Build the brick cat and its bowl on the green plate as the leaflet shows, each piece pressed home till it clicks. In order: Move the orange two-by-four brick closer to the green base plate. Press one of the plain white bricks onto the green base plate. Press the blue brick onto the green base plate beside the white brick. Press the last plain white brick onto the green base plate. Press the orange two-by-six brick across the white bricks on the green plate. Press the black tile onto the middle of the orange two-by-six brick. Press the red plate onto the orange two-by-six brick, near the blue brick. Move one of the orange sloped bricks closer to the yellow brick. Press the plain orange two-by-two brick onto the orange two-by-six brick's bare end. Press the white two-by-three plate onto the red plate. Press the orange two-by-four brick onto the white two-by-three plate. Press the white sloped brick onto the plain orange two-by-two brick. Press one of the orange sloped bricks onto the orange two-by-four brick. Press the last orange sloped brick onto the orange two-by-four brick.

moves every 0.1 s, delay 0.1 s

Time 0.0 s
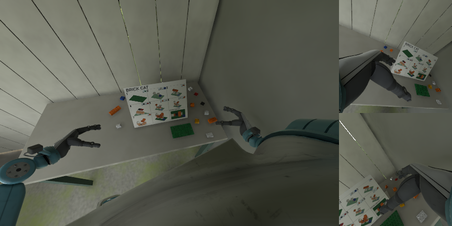C554 R568621334422534553558505581096t515488623i521606624m504606625e593587219 L420617303586541531543474414096t515512623i521394624m504394625e404599196

hold
R497500500500499500500
R492500499500497500500
R485500498500494500500
R478500497500492500500
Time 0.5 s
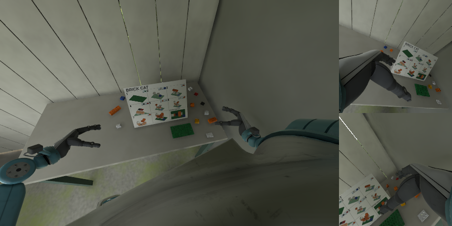C554 R566621333421534551555505583096t515488623i521606624m504606625e593587219 L420617303586541531543474414096t515512623i521394624m504394625e404599196

R469500496500490500500
R461500495500487500500
R456500495500485500500
R453500495500485500500
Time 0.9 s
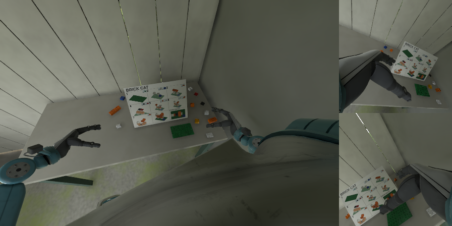C554 R551621331413534537541505591096t515488623i521606624m504606625e594588221 L420617303586541531543474414096t515512623i521394624m504394625e404599196

R451500494500484500500
R450499494500484500500
R450499494500485500500
R451500494500485500500
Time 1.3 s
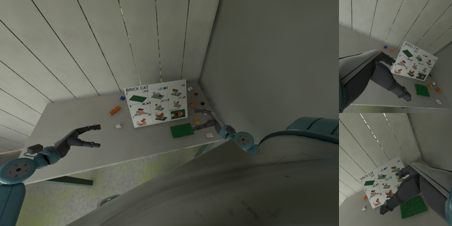C554 R530621327407534516519505598096t515488623i521606624m504606625e596592228 L420617303586541531543474414096t515512623i521394624m504394625e404599196

R454500494500485500500
R457500495500485500500
R462500496499486500500
R467500497500488500500
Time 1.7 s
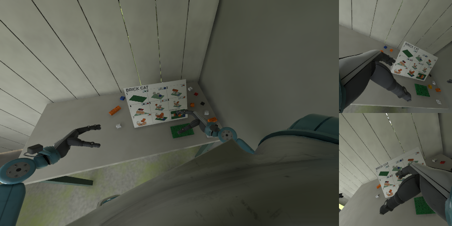C554 R510621324406534496497505600096t515488623i521606624m504606625e592598238 L420617303586541531543474414096t515512623i521394624m504394625e404599196

R473500497500491500500
R478499497500493500500
R483499497500496500500
R488500499500498500500
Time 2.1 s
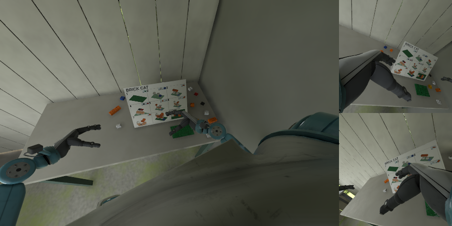C554 R499621322407534484484505599096t515488623i521606624m504606625e589603246 L420617303586541531543474414096t515512623i521394624m504394625e404599196

R493500499
hold
R500500500
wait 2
B500500498
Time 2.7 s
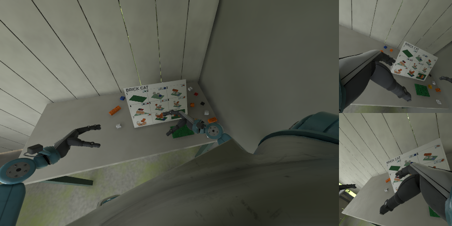C554 R497621322407534483483505598096t515488623i521606624m504606625e587604247 L420617303586541531543474414096t515512623i521394624m504394625e404599196

R500500500 B500500491
B499500482
B499500473
B499500465
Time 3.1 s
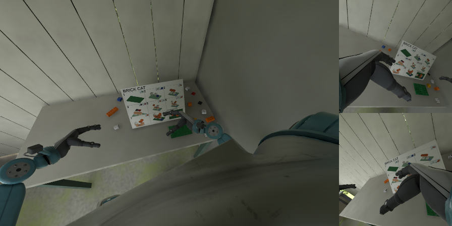C554 R497621322407534483483505598096t515488623i521606624m504606625e587604248 L420617303586541531543474414096t515512623i521394624m504394625e404599195

B498500457
B498500450
B498500443
B498500437
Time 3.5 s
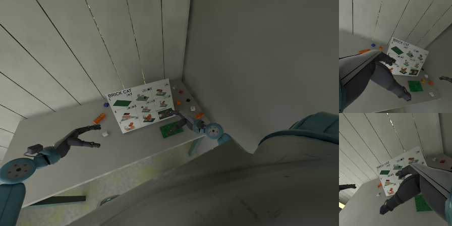C554 R497621322407534483483505598096t515488623i521606624m504606625e586604249 L420617303586541531543474414096t515512623i521394624m504394625e405599194

B498500432
B497500428
B497500425
B497500423
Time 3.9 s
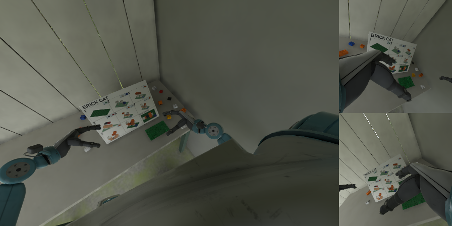C554 R497621322407534483483505598096t515488623i521606624m504606625e586604249 L420617303586541530543474414096t515512623i521394624m504394625e405599193

B497500422
B498500421
B498500422
B497500424
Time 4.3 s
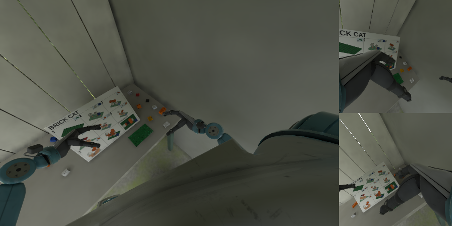C554 R497621322407534483483505598096t515488623i521606624m504606625e586604250 L420617303586541530543474414096t515512623i521394624m504394625e405599193

B497499426
B498500430
B498500435
B498500441
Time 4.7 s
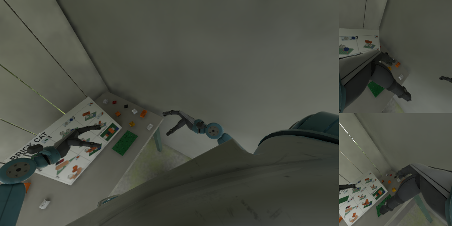C554 R497621322407534483483505598096t515488623i521606624m504606625e586604249 L420617303586541530543474414096t515512623i521394624m504394625e404599194

B498500447
B498500453
B498500460
B499500469
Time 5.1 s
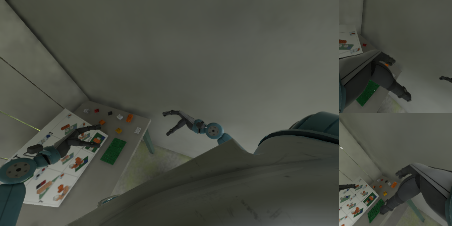C554 R497621322407534483483505598096t515488623i521606624m504606625e586604248 L420617303586541530543474414096t515512623i521394624m504394625e404599195

B499500478
B500500486
hold
hold
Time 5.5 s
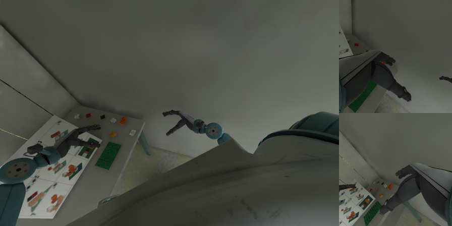C554 R497621322407534483483505598096t515488623i521606624m504606625e587604247 L420617303586541531543474414096t515512623i521394624m504394625e404599196

hold
hold
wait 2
R500501500 L500501500
R500505500e504503503 L500505500e498504500
